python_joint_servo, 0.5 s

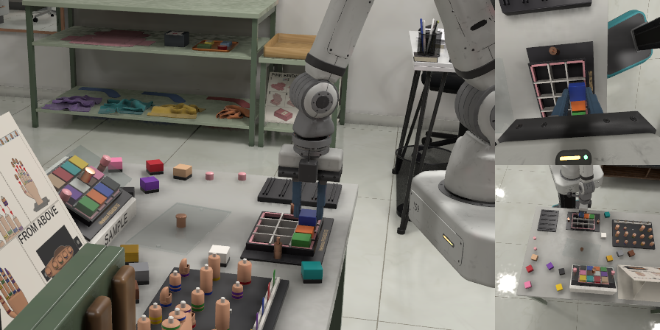R joints 2 20 140 -12 21 120, 387 -26 41, -3 -7 -100, -93 36 0, 30. Torso joints 481. Camera 744 1344 606, -16 -93 -32, -99 16 3
arm.servo_j([0.029, 0.357, 2.450, -0.206, 0.367, 2.102])
arm.gripper.move(0.030)
torso.move(0.481)

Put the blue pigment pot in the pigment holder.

arm.servo_j([0.067, 0.398, 2.461, -0.063, 0.286, 1.926])
arm.gripper.move(0.000)
